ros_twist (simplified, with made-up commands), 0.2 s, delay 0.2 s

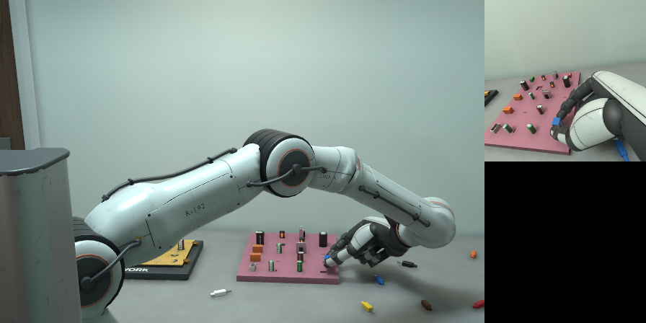R 655 -376 45, 9 74 -66, 99 -11 1, 0, tips 29 50 178, 31 85 178, 8 57 91, -14 54 83, -30 53 77. Base. Camera -658 -344 593, 96 14 -23, 13 -99 -3

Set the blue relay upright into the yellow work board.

twist: {linear: {x: -0.004, y: 0.001, z: 0.031}, angular: {x: 0.00, y: 0.00, z: 0.00}}
gripper: {position: 0.000}
thumb: {thumb_x: 0.002, thumb_y: -0.011, thumb_z: 0.001}
index: {index_x: 0.000, index_y: -0.005, index_z: 0.002}
middle: {middle_x: 0.000, middle_y: 0.000, middle_z: 0.000}
ring: {ring_x: 0.000, ring_y: 0.000, ring_z: 0.000}
little: {little_x: 0.000, little_y: 0.000, little_z: 0.000}
cmd_vel: {linear: {x: 0.000, y: 0.000}, angular: {z: 0.00}}
